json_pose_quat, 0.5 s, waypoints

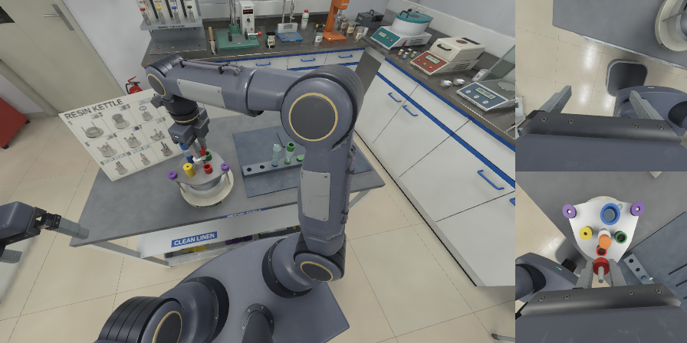R 443 5 255, 0 0 -100, 74 -67 -1, 28. L 271 341 286, 0 0 -100, 0 -100 0, 110. Base. Head -22 55. Camera 38 -26 658, 53 -22 -82, -37 -93 0
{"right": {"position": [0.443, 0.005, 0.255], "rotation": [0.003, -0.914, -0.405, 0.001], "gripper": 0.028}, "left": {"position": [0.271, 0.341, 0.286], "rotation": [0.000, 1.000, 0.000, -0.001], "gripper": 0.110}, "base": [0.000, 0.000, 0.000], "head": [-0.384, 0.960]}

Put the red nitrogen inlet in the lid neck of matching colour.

{"right": {"position": [0.443, 0.004, 0.202], "rotation": [0.004, -0.915, -0.404, 0.000], "gripper": 0.000}, "left": {"position": [0.271, 0.340, 0.286]}}
